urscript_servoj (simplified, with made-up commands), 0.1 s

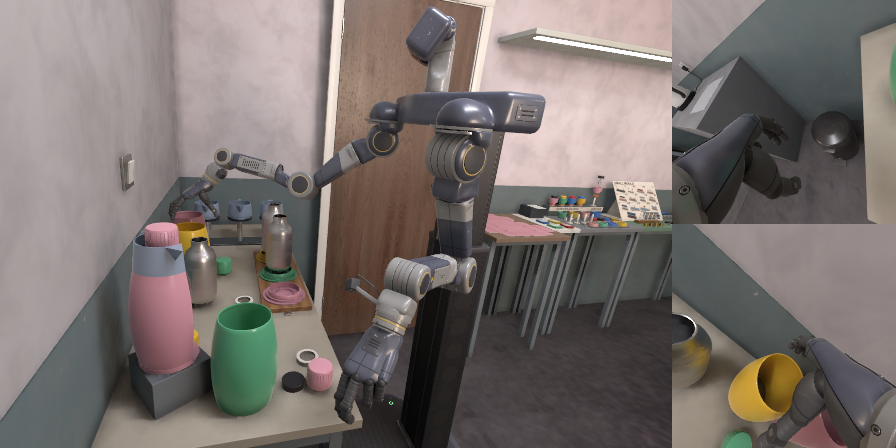R joints 18 59 18 41 7 -69 -39, 680 -408 249, -1 1 -100, 99 11 -1, 96, tips 15 -26 115, 21 120 116, 4 120 117, -12 121 113, -28 116 93. L joints 12 -11 27 112 4 -65 1, 339 419 150, -1 0 -100, -78 -63 1, 58, tips 15 -10 124, 24 -84 125, 6 -84 125, -10 -40 66, -21 -39 59. Torso joints 688. Base. Camera 554 906 635, -28 -92 -29, -96 27 8
right: servoj([0.3227, 1.0323, 0.3215, 0.7070, 0.1197, -1.2058, -0.6844])
right: rq_move(0)
right: set_thumb([0.015, -0.026, 0.115])
right: set_index([0.021, 0.120, 0.116])
right: set_middle([0.004, 0.120, 0.117])
right: set_ring([-0.012, 0.121, 0.113])
right: set_little([-0.028, 0.116, 0.093])
left: servoj([0.2144, -0.1897, 0.4662, 1.9468, 0.0713, -1.1354, 0.0233])
left: rq_move(100)
left: set_thumb([0.015, -0.010, 0.124])
left: set_index([0.024, -0.084, 0.125])
left: set_middle([0.006, -0.084, 0.125])
left: set_ring([-0.010, -0.040, 0.066])
left: set_little([-0.021, -0.039, 0.059])
set_torso([0.688])
set_base([0.000, 0.000, 0.0000])

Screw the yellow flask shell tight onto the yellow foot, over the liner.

right: servoj([0.3566, 1.1184, 0.3205, 0.5034, 0.1154, -1.0787, -0.6922])
right: set_thumb([0.014, -0.026, 0.115])
right: set_middle([0.004, 0.121, 0.117])
right: set_ring([-0.012, 0.121, 0.112])
right: set_little([-0.028, 0.118, 0.092])
left: servoj([0.2148, -0.1906, 0.4667, 1.9479, 0.0723, -1.1354, 0.0227])
left: rq_move(99)
left: set_index([0.024, -0.083, 0.125])
left: set_ring([-0.010, -0.041, 0.066])
left: set_little([-0.021, -0.039, 0.060])
set_base([0.000, 0.000, -0.0001])
